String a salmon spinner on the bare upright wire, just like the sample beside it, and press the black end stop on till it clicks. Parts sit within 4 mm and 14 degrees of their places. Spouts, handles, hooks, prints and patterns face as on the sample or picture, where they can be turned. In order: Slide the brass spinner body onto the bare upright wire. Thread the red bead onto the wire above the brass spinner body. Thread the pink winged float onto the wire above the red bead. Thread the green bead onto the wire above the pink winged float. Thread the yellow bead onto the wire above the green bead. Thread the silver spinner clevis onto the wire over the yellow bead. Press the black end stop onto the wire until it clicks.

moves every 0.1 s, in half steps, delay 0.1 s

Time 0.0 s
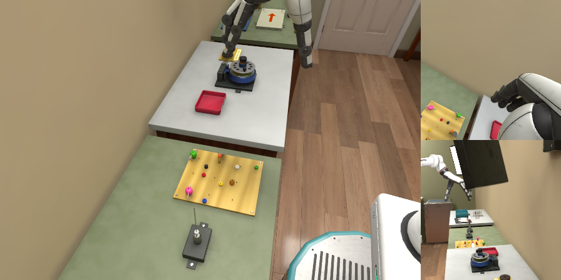C545 R527569382499600500407499536136t521485675i530648677m506649678r482650673l460647646e639521310

hold
Ri499500500m500498500
Ri497500500m500473498r500485502l500497502
Ri494500500m501437479r501441491l502469509
Ri493500499m502422446r502416458l509424494
Rm503443438r503427424l511413455
Rm502475455r501465432l506443432
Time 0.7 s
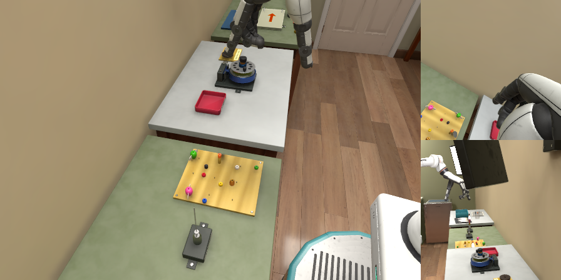C545 R527569382499600500407499536100t521484675i523644678m507568629r484564632l468572640e639521310

Rm501495482r501493463l502483450
R500500500m500498491l501500480
Ri499501500m500500493r501501498l501501493
R499504496t500506501i499496500m500500495l501501495
R496510486500498500500t500511501i500490500
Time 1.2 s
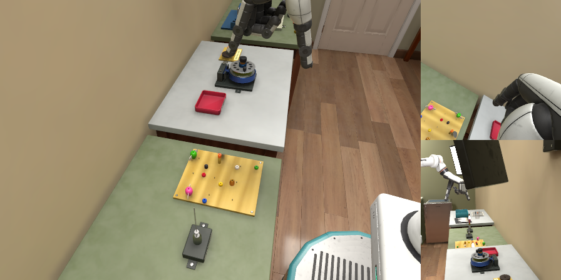C545 R527569382499600500407499536096t521485676i521643678m508562606r486557594l470555586e639521310

R489522472500494500500t500513501i500488500
R483536458500492500500t500513500i500489500
R479548444500488500500t500513500i500488500
R475554435500484500500t500513500i500488500
R472558432500480500500t500513500i500489500
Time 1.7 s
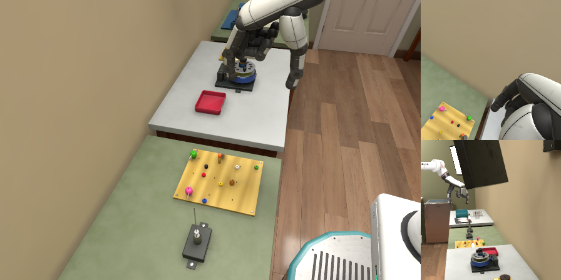C545 R523578371500600500404500529068t522505676i521625678m508562606r486557594l470555585e641521310

R470560429499480502500t500512500i500495500
R473556434498484501500t500504500i500495500
R479548444498486501500t500503500
R483536458498490501500t499500500i500499500r500500499l500500499
R489524472499494502500t500509500i500492500m500500498r500500497l500501498
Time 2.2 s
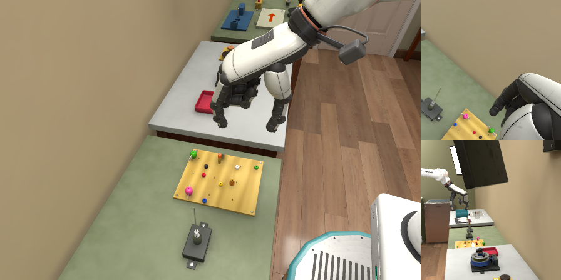C545 R516593354501600500401501513051t522516677i521615678m508562606r486557594l470555585e643521312

R494514484t500502500i500499500m501500500r500500499l500500499
Rt500506500i500493500m500500499
Rt500498500i500503500m500500501r500500502l501500501
Rr500500501
hold
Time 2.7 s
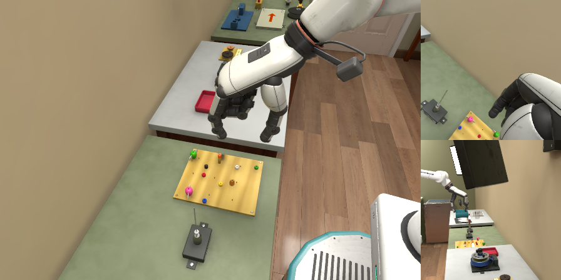C545 R514596351500600500401500512046t521520677i521612678m509562605r486557594l470556585e643521313

hold
hold
R502498501
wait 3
R502502501
R502512501e500514500
R500526500e500528500
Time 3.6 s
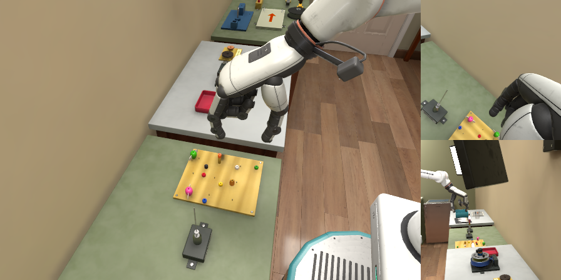C545 R514596351500600500401500512047t521519677i521613678m509562605r486557594l470556585e643521312

R500538500e498538501
R500546500e498540501
R502550501e498542499
R502544501e500542500
R502542501e500542500
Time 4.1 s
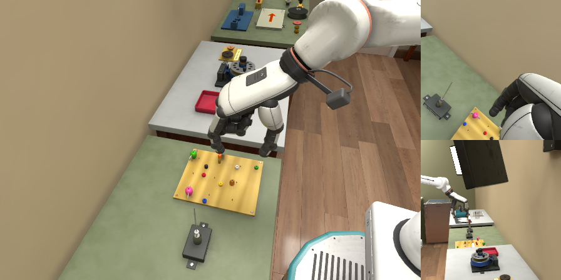C545 R514609351500600500401500512047t521519677i521613678m509562605r486557594l470556585e642533313

R500540500e500540500
R500538500e500540500
R501536502e500540500
R501538502e500542500
R502538501e500542500
